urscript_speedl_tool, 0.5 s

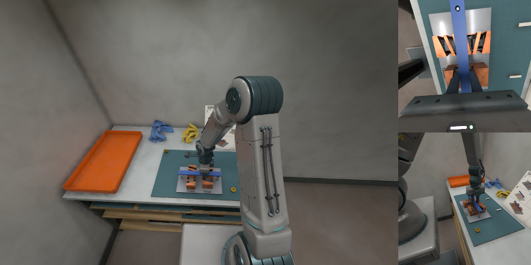R 28 700 423, 0 100 0, 5 0 100, 23. Base. Camera 1594, 0 69 73, 100 0 0

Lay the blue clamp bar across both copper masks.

speedl(in_tool([-0.002, 0.000, 0.026, 0.00, 0.00, 0.00]), a=5)
rq_move(227)
set_base([0.000, 0.000, 0.000])
